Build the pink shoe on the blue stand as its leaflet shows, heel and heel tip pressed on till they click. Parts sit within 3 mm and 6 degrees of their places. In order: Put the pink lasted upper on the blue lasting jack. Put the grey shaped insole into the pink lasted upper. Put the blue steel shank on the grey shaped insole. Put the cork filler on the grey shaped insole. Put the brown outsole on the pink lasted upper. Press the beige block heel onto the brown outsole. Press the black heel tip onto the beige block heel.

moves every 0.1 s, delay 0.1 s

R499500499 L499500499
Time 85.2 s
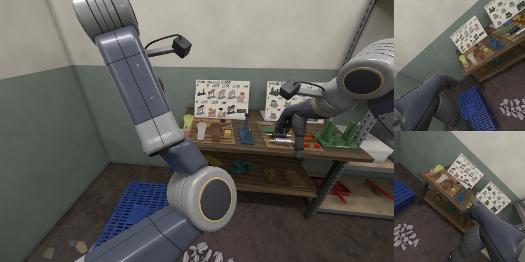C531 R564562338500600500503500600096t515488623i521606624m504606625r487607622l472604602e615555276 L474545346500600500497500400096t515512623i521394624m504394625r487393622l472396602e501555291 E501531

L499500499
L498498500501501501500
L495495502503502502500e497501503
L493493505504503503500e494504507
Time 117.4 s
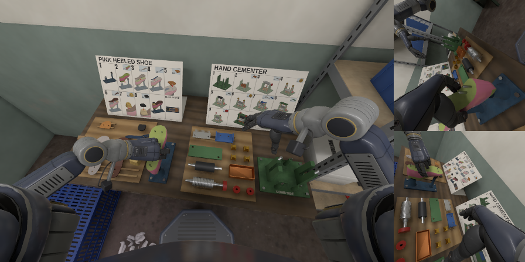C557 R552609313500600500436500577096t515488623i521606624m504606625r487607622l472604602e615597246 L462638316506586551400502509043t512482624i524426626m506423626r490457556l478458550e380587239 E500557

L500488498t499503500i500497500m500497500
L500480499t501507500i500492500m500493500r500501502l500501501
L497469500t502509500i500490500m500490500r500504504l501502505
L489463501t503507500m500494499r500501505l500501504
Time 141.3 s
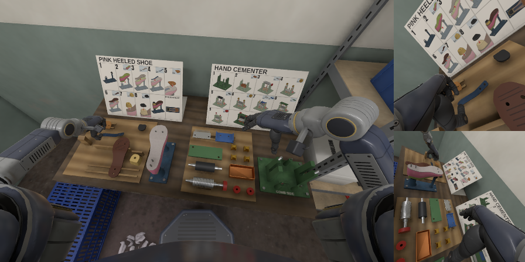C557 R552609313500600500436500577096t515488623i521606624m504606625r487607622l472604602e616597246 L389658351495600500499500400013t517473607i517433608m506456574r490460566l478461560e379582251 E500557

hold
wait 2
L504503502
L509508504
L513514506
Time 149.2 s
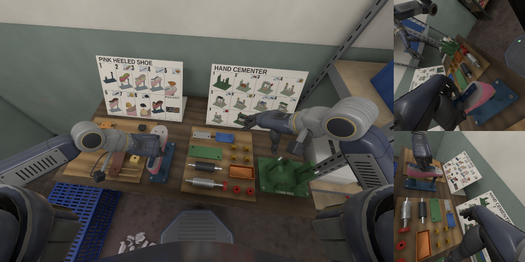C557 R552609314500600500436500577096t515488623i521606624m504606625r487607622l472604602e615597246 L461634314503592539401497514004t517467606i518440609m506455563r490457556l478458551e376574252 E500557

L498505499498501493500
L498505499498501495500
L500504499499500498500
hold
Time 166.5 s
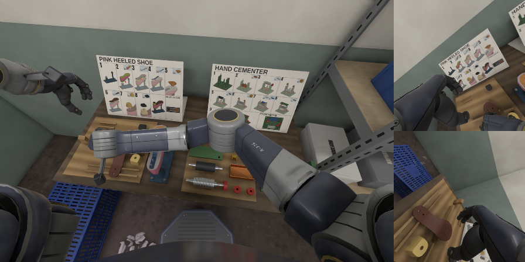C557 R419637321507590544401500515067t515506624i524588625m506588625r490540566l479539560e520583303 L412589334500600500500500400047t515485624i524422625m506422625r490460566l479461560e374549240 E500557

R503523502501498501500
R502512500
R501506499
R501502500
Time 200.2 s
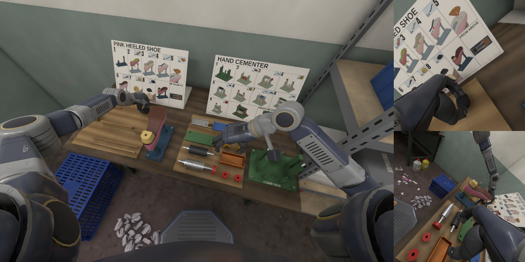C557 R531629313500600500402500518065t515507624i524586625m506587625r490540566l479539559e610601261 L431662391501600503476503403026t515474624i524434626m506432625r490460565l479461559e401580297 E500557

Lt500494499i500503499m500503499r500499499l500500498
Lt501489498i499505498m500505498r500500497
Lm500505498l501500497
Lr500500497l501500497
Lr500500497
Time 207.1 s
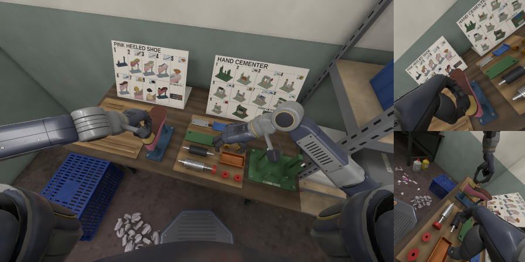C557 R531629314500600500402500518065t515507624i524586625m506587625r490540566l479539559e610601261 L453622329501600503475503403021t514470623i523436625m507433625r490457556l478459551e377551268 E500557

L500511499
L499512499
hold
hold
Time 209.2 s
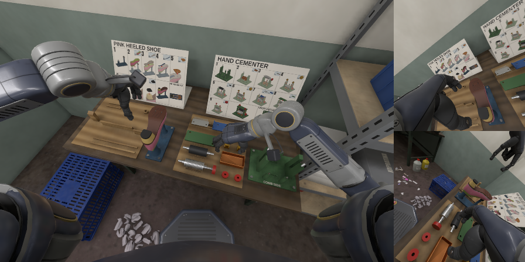C557 R531629314500600500402500518065t515507624i524586625m506587625r490540566l479539559e610601261 L451591333500600499499499400070t515496625i524411625m507411625r490460566l479461560e380543272 E500557

hold
hold
hold
hold
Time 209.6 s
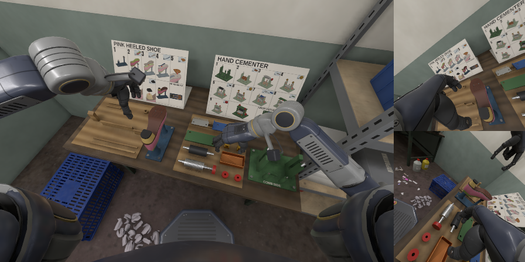C557 R531629314500600500402500518065t515507624i524586625m506587625r490540566l479539559e610601261 L451590334500600499500499400070t515496625i524411625m507411625r490460566l479461560e380542272 E500557

hold
L500500499
hold
hold
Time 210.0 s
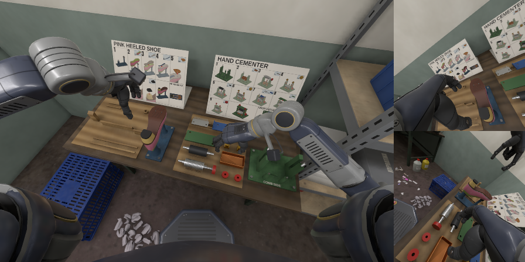C557 R531629314500600500402500518065t515507624i524586625m506587625r490540566l479539559e610601261 L451590334500600499500499400070t515496625i524411625m507411625r490460566l479461560e380542272 E500557

hold
hold
hold
hold
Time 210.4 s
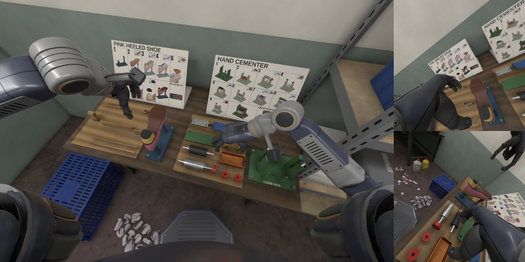C557 R531629314500600500402500518065t515507624i524586625m506587625r490540566l479539559e610601261 L451590334500600499500499400070t515496625i524411625m507411625r490460566l479461560e380542272 E500557

done
